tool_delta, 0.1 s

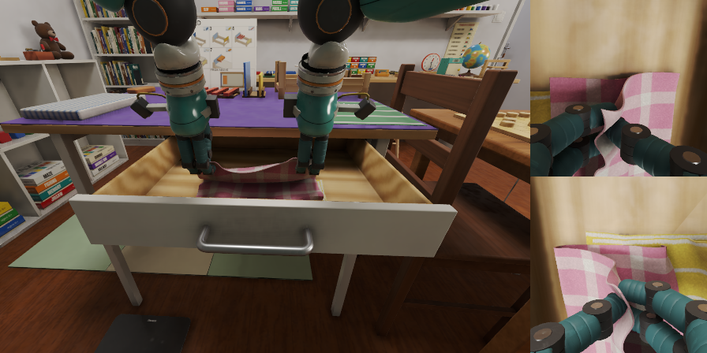R 76 174 369, 2 95 33, -5 33 -94, 0, tips 0 -2 145, 12 8 144, -12 5 147. L -111 175 375, 0 94 33, 3 -33 94, 0, tips 0 -2 143, 12 -9 145, -12 -10 145. Base. Head 3 29. Camera 921, 0 48 88, 100 0 0

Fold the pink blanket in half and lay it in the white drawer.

R500508504506500500500t500525483i500484492m500476487 L500491504494500500500t500479486i500517492m500517492 B500500500 E500499
